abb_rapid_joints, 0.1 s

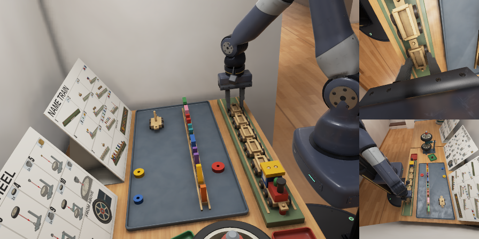R joints 48 30 107 -1 43 42, 304 -274 67, 0 -1 -100, 100 1 0, 37. Torso joints 448. Base. Camera 518 661 601, -1 -85 -52, -99 7 -10
MoveAbsJ [48.1,29.7,106.6,-0.7,43.3,42.1], vmax, fine, tool0;
g_MoveTo 37.0;
Set_torso [447.7];
Set_base [0.0,0.0,0.0];

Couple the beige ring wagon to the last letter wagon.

MoveAbsJ [45.2,29.2,101.8,0.0,48.2,44.5], vmax, fine, tool0;
g_MoveTo 67.0;
Set_base [0.2,-0.2,0.0];
